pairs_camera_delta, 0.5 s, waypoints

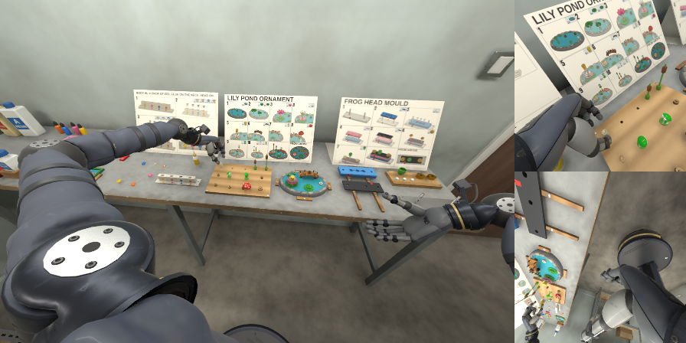R 341 112 500, -92 -23 32, 0 81 59, 96, tips 15 -12 123, 21 106 124, 4 106 125, -13 107 122, -28 104 102. L -163 -59 782, 32 78 53, -36 62 -69, 19, tips 15 -23 124, 15 -71 125, 6 -43 74, -10 -40 66, -21 -39 60. Base. Head 35 42. Camera 547, 0 -74 -67

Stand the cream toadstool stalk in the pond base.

R: position x=+0 y=+0 z=+0 thumb thumb_x=+0 thumb_y=+0 thumb_z=+0 | L: position x=-2 y=+7 z=+8 rotation rx=+0.1 ry=-0.2 rz=+0.1 grip=-1 thumb thumb_x=+0 thumb_y=-2 thumb_z=+0 index index_x=+0 index_y=+2 index_z=+0 middle middle_x=+0 middle_y=+0 middle_z=+0 ring ring_x=+0 ring_y=+0 ring_z=+0 little little_x=+0 little_y=+0 little_z=+0 | base forward=+0 left=+0 turn_left=+0.0
